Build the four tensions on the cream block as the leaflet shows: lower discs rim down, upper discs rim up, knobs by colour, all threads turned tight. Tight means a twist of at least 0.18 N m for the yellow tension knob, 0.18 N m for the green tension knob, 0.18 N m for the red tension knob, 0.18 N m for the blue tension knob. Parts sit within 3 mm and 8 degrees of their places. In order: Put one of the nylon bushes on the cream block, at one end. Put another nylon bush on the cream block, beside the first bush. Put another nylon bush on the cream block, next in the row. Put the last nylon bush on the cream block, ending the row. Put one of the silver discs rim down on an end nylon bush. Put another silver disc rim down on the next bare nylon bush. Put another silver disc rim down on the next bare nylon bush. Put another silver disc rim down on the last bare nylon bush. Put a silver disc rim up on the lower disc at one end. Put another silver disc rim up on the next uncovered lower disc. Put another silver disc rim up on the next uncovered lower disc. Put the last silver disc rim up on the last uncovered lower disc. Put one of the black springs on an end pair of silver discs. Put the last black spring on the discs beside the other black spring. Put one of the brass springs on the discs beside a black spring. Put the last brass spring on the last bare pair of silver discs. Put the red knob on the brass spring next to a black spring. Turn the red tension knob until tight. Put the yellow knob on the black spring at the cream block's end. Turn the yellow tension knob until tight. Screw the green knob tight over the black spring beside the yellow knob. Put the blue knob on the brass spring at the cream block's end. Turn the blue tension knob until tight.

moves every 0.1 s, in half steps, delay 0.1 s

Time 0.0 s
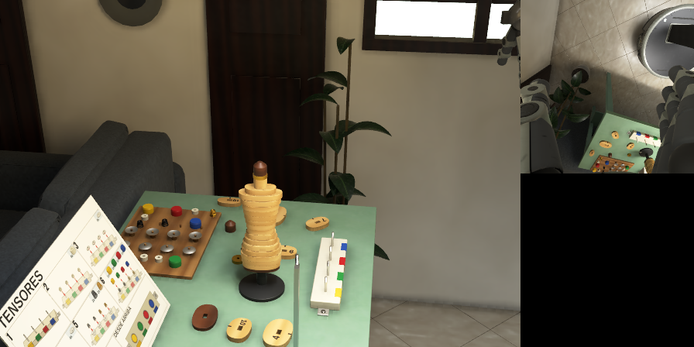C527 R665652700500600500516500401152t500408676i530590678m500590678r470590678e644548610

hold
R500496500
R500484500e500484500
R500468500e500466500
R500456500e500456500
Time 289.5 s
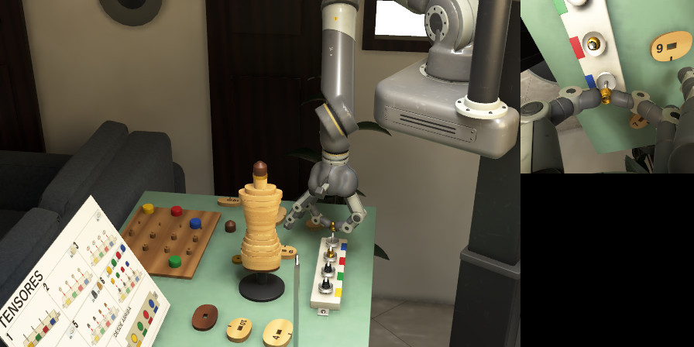C527 R542724626500600500412500548009t500481658i530600674m500514660r470600674e554578687

hold
R500500500
hold
R502504501
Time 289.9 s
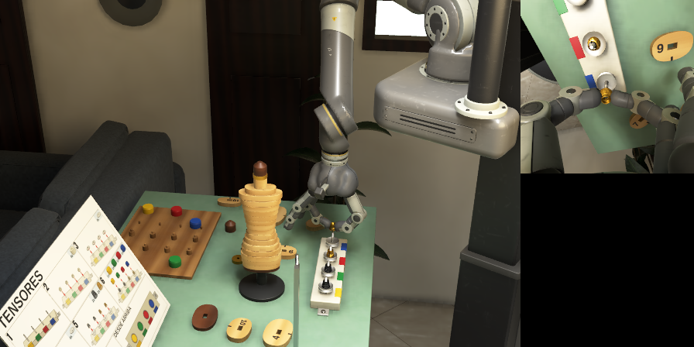C527 R541724626500600500412500548009t500481658i530600674m500514660r470600674e553578687

R499508502
R499510502
R500510500
R500510500
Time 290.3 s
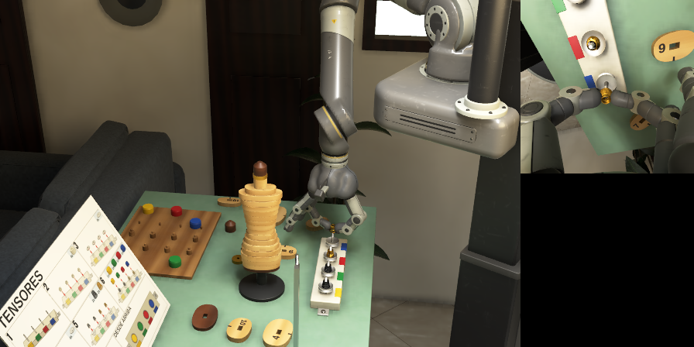C527 R542726626500600500412500548009t500481658i530600674m500514660r470600674e553579687

R500510500
R500508500
R500508500
R500510500e507518505
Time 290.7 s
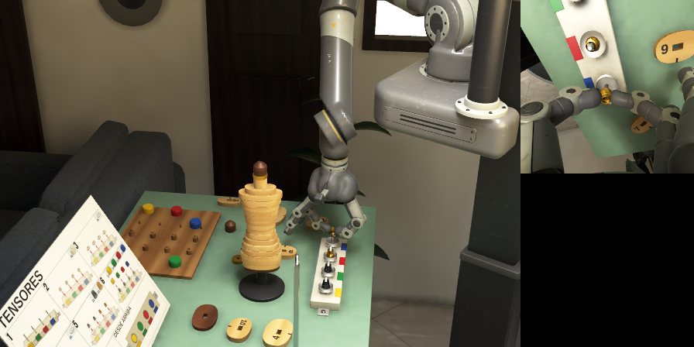C527 R542728626500600500412500548009t500481658i530600674m500514660r470600674e553582687

R500510500e507518505
R500510500m500495497e501510503
R500510500
R498512499
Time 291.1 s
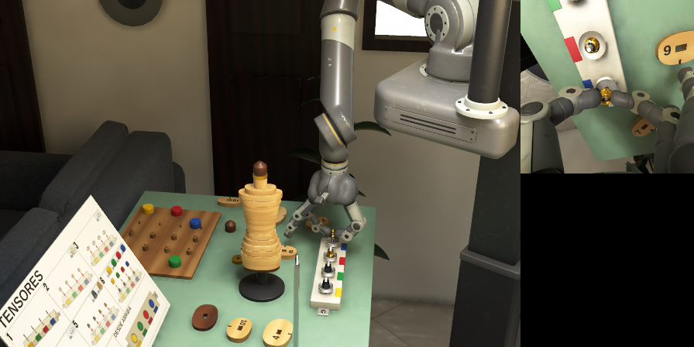C527 R542730626500600500412500548009t500481658i530600674m500514660r470600674e554584688

R500510500
R502506501
hold
R500500500
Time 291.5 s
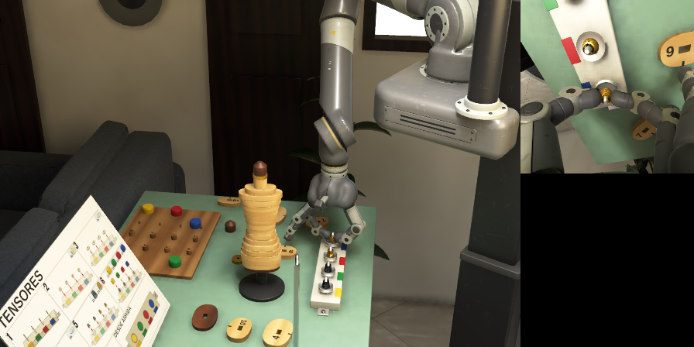C527 R541732626500600500412500548009t500481658i530600674m500514660r470600674e553586688

hold
Rt500502499
Rt500501500m500498499
Rt500499500m500501500
Rt500498500m500502500
Rt500497500m500503500
Rt500496500m500504500
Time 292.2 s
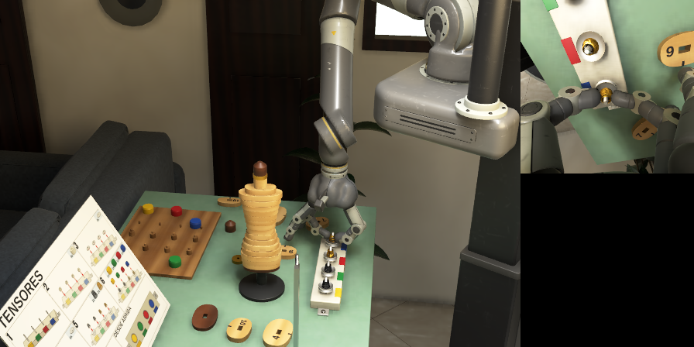C527 R541732626500600500412500548012t500480658i530600674m500515660r470600674e553586688

Rt500491500i500509495m500510500r500509495
Rt500491500i500516490m500511500r500516490
Ri500516490m500509500r500516489
Ri500515489r500514490
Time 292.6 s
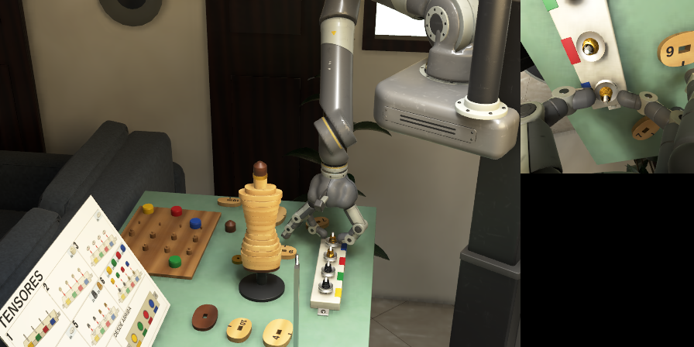C527 R541732626500600500412500548029t500472658i530610668m500525660r470611668e553586688

Ri500510492r500510492
Ri500507494m500501500r500508494
Ri500504496
Rr500503497
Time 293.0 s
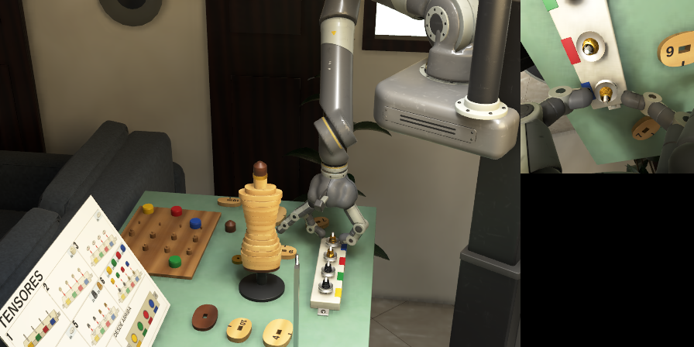C527 R541732626500600500412500548035t500469658i530623659m500528660r470622659e553586688

hold
Ri500501499
hold
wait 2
R500488500
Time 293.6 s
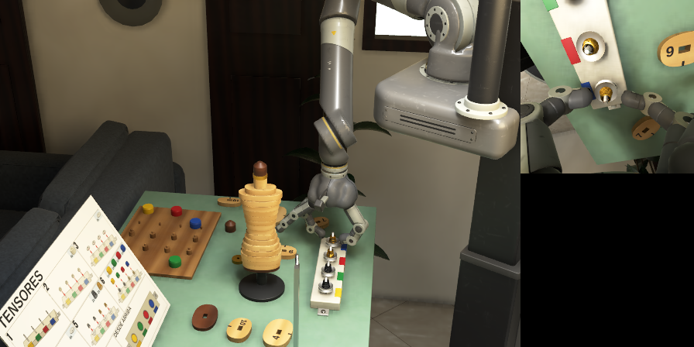C527 R541732626500600500412500548036t500469658i530624657m500528660r470625657e553586688

R500472500
R488464504
R472462513e495448490
R449474524e488450485
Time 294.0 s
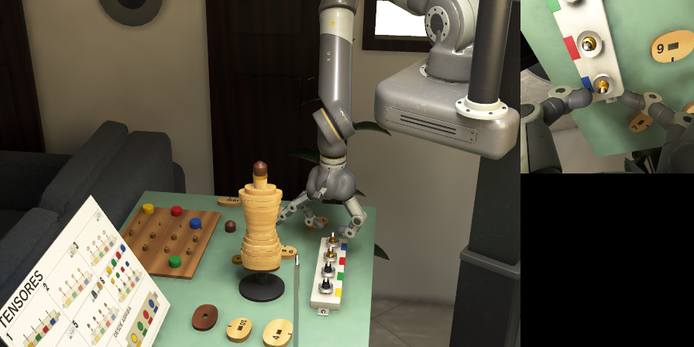C527 R540726627500600500412500548036t500469658i530624657m500528660r470625657e553580687

R426492535500502500500
R411506540
R406512543500502500500e461484471
R406512543e466494475
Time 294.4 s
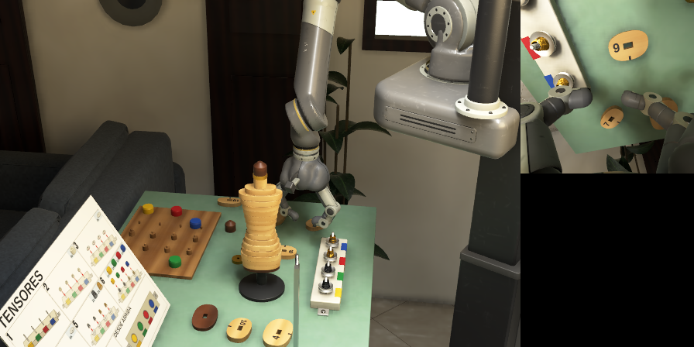C527 R523725635500600500413500549036t500469658i530624657m500528660r470625657e547571681

R408510543499502502500e468498476
R407506545e476504483
R407504545500502500500e484516492
R408502543500504500500e488524498
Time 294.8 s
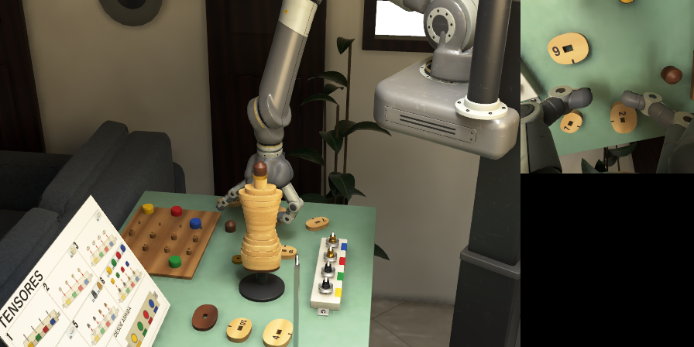C527 R502727644500600500413500550036t500469658i530624657m500528660r470625657e540571676

R406500543e494534504
R408500543
R407500545501502503500
R405500545
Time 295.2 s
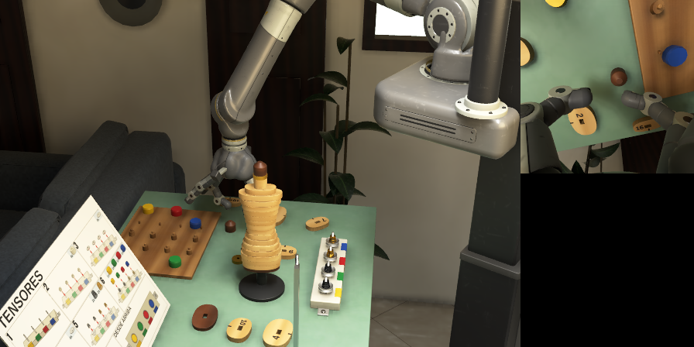C527 R481727654501600499414501551036t500469658i530624657m500528660r470625657e538579676

R406500543502502501500
R406500543
R406502543501502503500
R413506541
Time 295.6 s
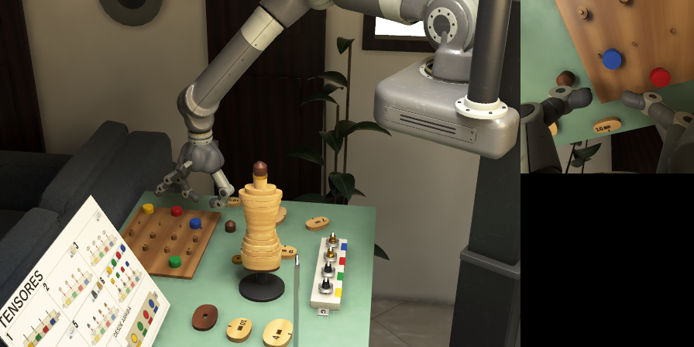C527 R460727664501600499415501553036t500469658i530624657m500528660r470625657e533590674

R419510537
R437514528502502501500
R460520517
R480516510
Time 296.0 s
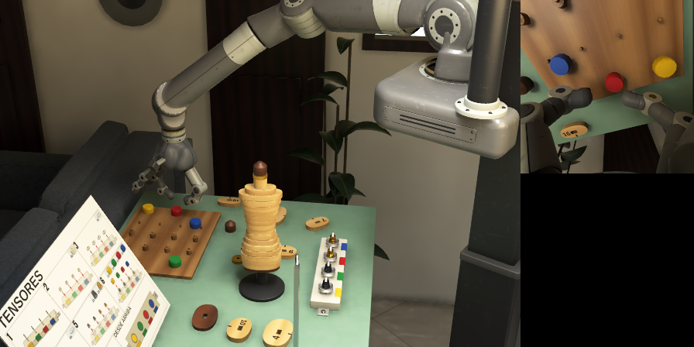C527 R445730671501600499416502554036t500469658i530624657m500528660r470625657e527604667

hold
hold
R500514500501500503500
R498530499501500503500
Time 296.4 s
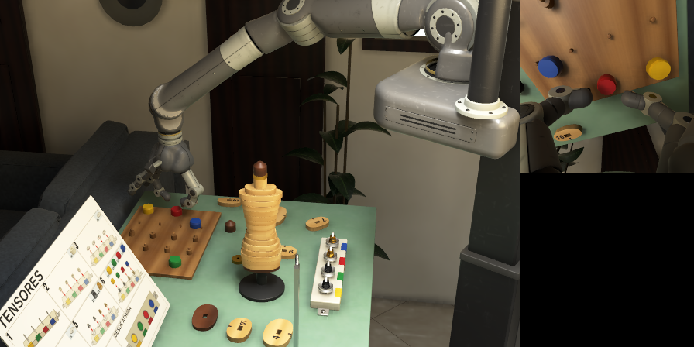C527 R443731672500600500416500554036t500469658i530624657m500528660r470625657e525608664

R498536499501500503500
R500532500
R502520501
R500506500
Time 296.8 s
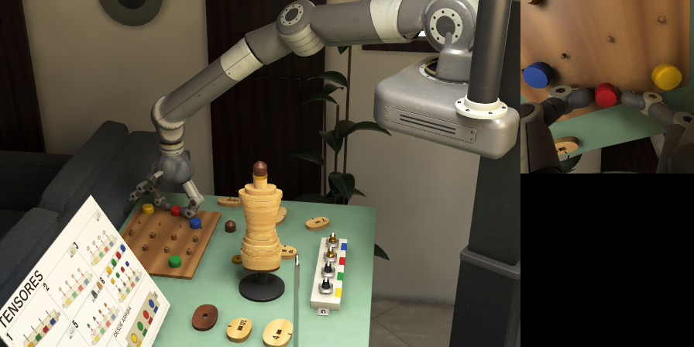C527 R443739671499600500416499554036t500469658i530624657m500528660r470625657e525614662

hold
hold
Rt500505500m500496500
Rm500495500
Rt500505500
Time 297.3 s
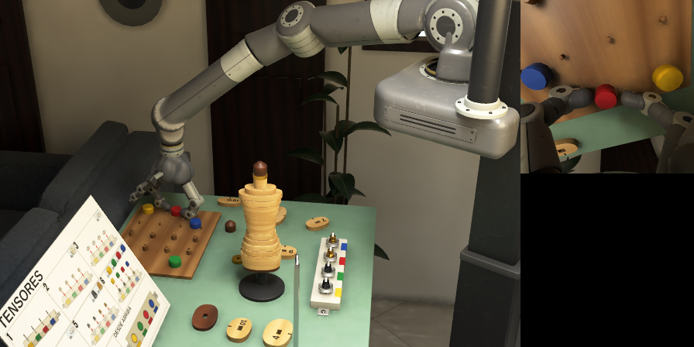C527 R443739672499600500416499554032t500471658i530624657m500527660r470625657e525614662

Rt500504500m500495500
Rt500498500m500499500
Rt500500499i500498502m500497499r500497502
Rt500501498i500495505m500495497r500493506
Ri500493506r500493506
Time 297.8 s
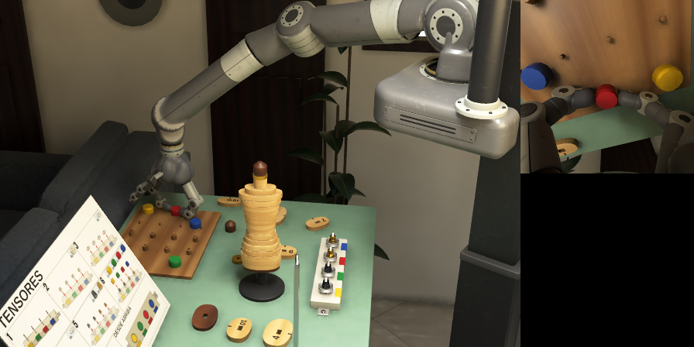C527 R443739672499600500416499554027t500473658i530624657m500523660r470623658e525614662

Rt500504499i500492506m500494498r500492506
Rt500504499i500492506m500495499r500492506
Ri500492506r500492506
R500498500i500492505r500492505
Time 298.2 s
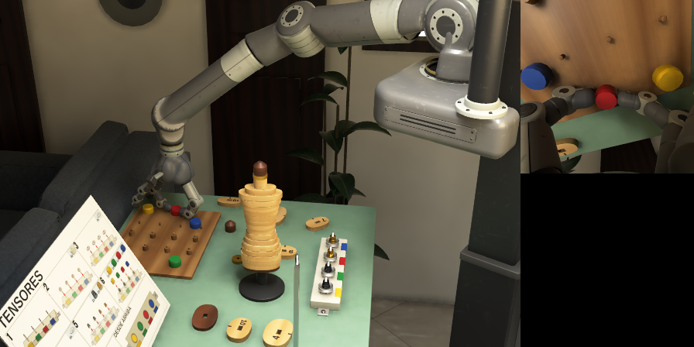C527 R443739672499600500416499554025t500473658i530615665m500522659r470614665e525614662

R500490500i500492505r500492505
R502482501i500492505m500495498r500492505
R502470501i500492505r500492505
R503460499i500492505r500492504
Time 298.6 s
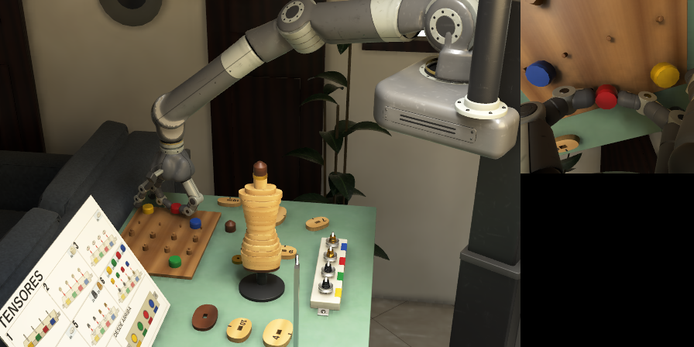C527 R443736672499600500416499554025t500473658i530606670m500522660r470605671e525612663

R519456488500508500500i500491504r500494503
R542460479500518500500i500493504r500495502
R566470471498526499500i500495502r500496502e521416531
R584480462498534499500e521418525
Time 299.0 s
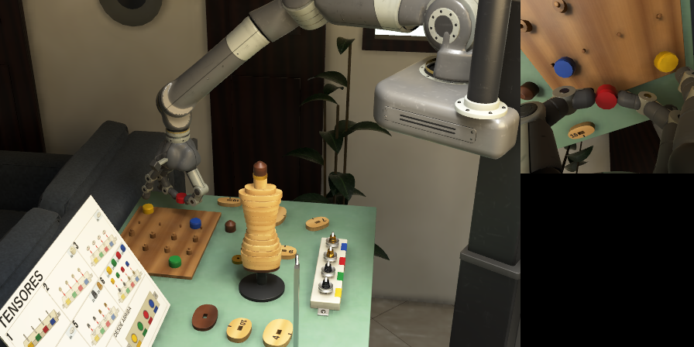C527 R449727668498600501421498561025t500473658i530597675m500522659r470597675e528600669

R592488457499536497500e518424515
R592494457499536497500
R590498456498536499500
R588498455498536499500
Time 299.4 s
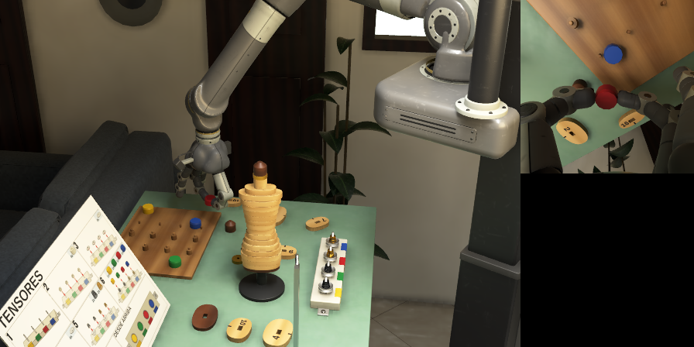C527 R469725659498600501441498581025t500473658i530595676m500522659r470595676e532582672

R588496455499536497500
R588496457499538497500
R586496457498538499500
R581498457498534499500e470450442
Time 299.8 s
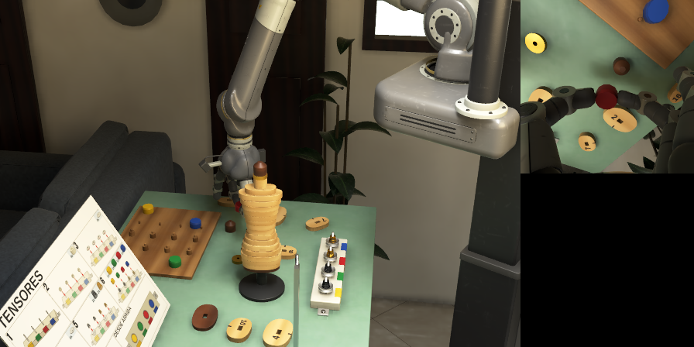C527 R489724649498600501467498594025t500473658i530595676m500522659r470595676e530568666

R563498465499528497500e468464442
R543498475499520497500e473476450
R535500479500516500500e472482447
R537500479500516500500e481488463
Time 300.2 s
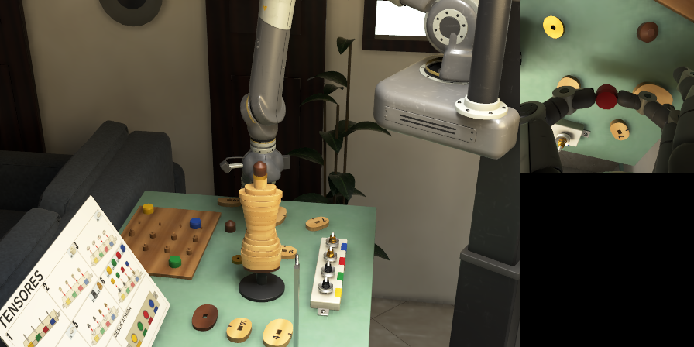C527 R501724642499600500486499599025t500473658i530595676m500522659r470595676e524559653

R546498474499520497500e510498514
R551498470499524497500e533510555
R554498468500526500500e539516563
R557498461500530500500e533520555
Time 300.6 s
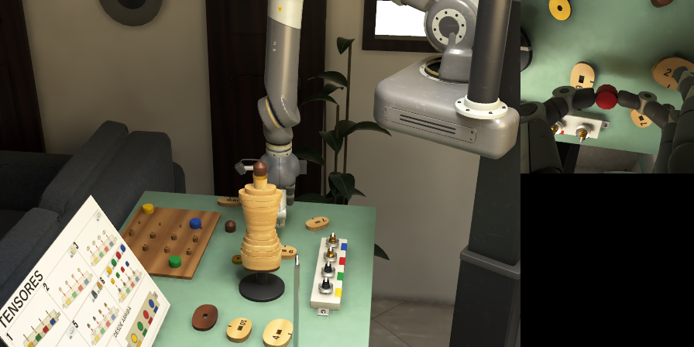C527 R511723636499600500502500600025t500473658i530595676m500522659r470595676e525558655

R560498451500536500500e532526552
R561498450500538500500
R558498451500536500500
R554500449500536500500
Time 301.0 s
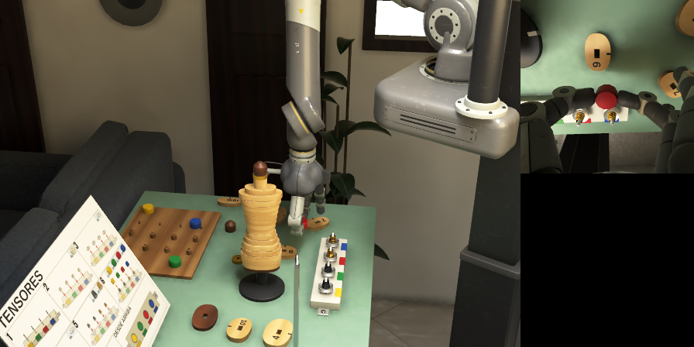C527 R525723626499600501528499596025t500473658i530595676m500522659r470595676e532564667

R551502448497538501500e526552541
R547502451497536501500e523556536
R545506457500532500500e512556526
R534512465500524500500
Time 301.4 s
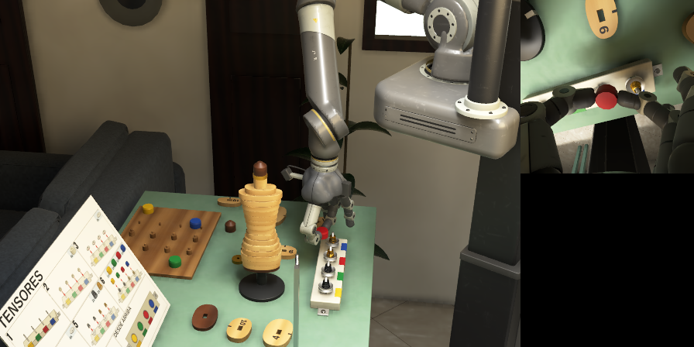C527 R536723615499600500553500585025t500473658i530595676m500522659r470595676e537574675

R521516476500514500500
R510512489500506500500
R503506499500502500500
hold
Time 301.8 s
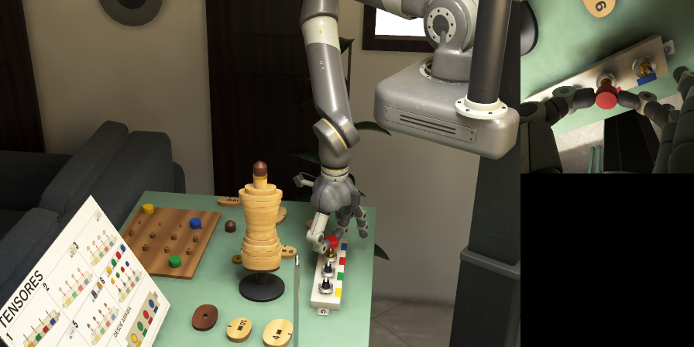C527 R540726611499600501561500579025t500473658i530595676m500522659r470595676e537583677

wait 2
R498500499
R496500499498500499500
R498504499
R500508500
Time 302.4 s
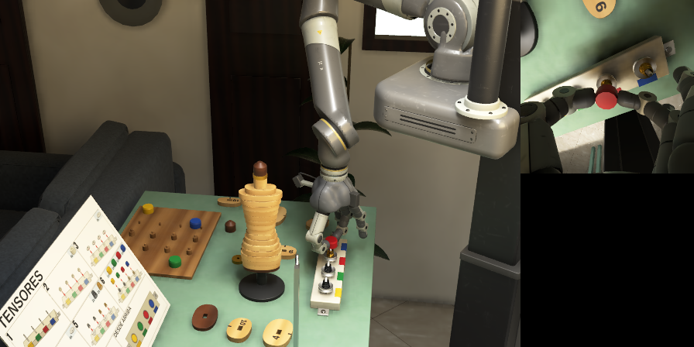C527 R539726611499600500562500579025t500473658i530595676m500522659r470595676e537583677

R500508500
R500508500
hold
hold
